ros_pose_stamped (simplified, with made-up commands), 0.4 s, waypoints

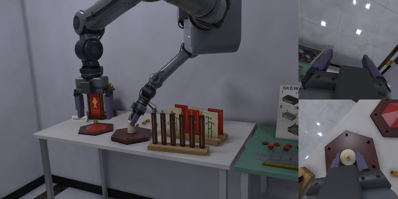R 371 -438 89, 55 20 -81, 34 -94 0, 43. L 440 330 360, 0 0 -100, 94 -34 0, 94. Base. Camera 269 1317 628, -1 -97 -23, -100 2 -5
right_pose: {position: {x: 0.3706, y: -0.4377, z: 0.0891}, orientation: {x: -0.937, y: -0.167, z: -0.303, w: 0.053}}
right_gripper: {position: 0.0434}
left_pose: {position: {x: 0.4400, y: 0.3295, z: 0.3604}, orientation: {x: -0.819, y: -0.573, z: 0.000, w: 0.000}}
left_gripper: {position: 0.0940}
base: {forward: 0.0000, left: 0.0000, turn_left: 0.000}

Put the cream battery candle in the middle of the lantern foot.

right_pose: {position: {x: 0.3701, y: -0.4378, z: 0.0881}, orientation: {x: -0.937, y: -0.167, z: -0.304, w: 0.053}}
right_gripper: {position: 0.0724}
left_pose: {position: {x: 0.4400, y: 0.3297, z: 0.3606}, orientation: {x: -0.819, y: -0.573, z: 0.000, w: 0.000}}
